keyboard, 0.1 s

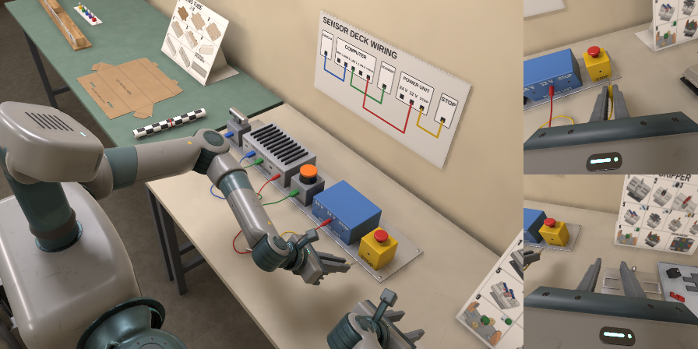R 320 936 524, 63 63 45, 58 0 -81, 45. L 211 1010 741, 75 59 29, 38 -2 -93, 11. Base. Camera 1100, 0 68 74, 100 1 0

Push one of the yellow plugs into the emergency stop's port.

L> d3 f4 w3 q3 j1 x11
